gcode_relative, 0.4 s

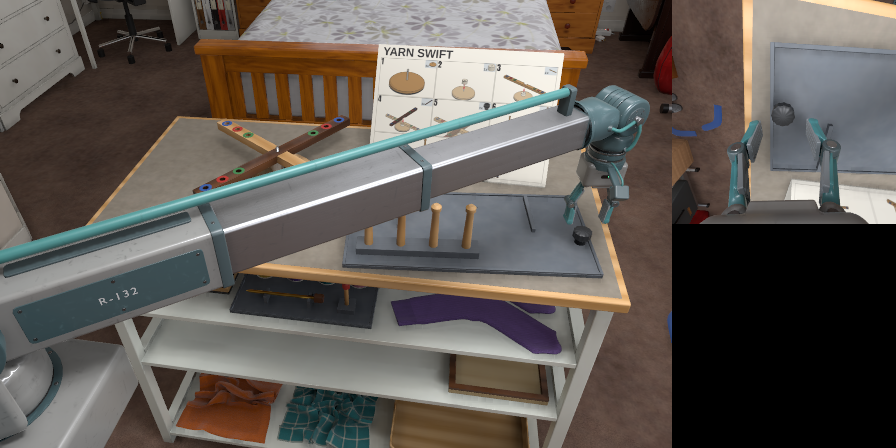R 658 -830 76, 0 1 -100, -17 98 1, 56. Base. Camera -293 -534 778, 76 17 -62, 18 -98 -4

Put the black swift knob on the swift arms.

G91 G1 X-0.8 Y-0.9 Z-13.3
